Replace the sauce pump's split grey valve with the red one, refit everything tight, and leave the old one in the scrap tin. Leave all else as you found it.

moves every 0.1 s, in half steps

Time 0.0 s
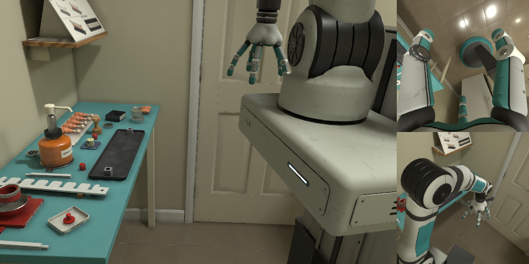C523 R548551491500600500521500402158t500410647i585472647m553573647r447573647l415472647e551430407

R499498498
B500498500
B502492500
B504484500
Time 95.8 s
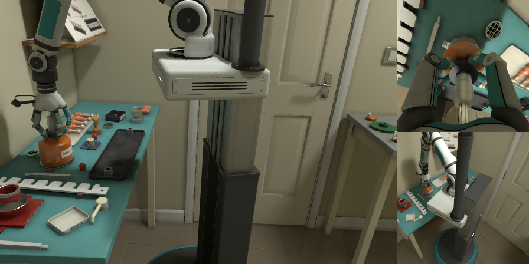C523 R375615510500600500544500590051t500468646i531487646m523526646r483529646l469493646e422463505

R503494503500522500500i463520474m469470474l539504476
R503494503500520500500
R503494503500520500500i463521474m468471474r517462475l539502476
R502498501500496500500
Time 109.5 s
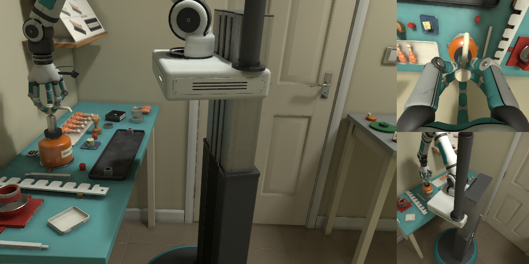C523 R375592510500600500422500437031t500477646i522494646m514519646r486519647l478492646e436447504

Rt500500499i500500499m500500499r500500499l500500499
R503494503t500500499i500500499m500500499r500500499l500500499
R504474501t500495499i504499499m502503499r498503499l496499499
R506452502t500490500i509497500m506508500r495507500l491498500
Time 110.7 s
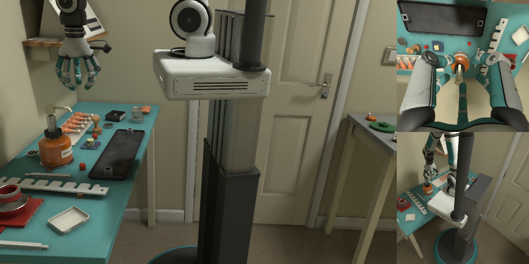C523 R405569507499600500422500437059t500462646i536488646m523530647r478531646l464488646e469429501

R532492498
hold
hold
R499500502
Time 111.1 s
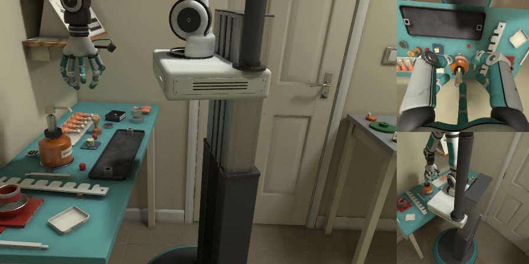C523 R407569507500600500422500437059t500462646i536488646m523530647r478531646l464488646e473428501

hold
hold
hold
hold
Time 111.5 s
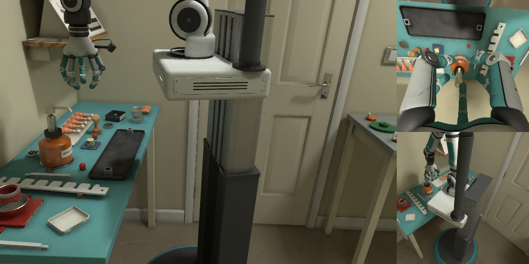C523 R407569507500600500422500437059t500462646i536488646m523530647r478531646l464488646e473428501

hold
hold
hold
hold
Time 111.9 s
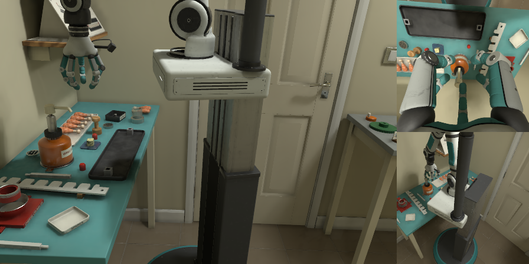C523 R407569507500600500422500437059t500462646i536488646m523530647r478531646l464488646e473428501

done
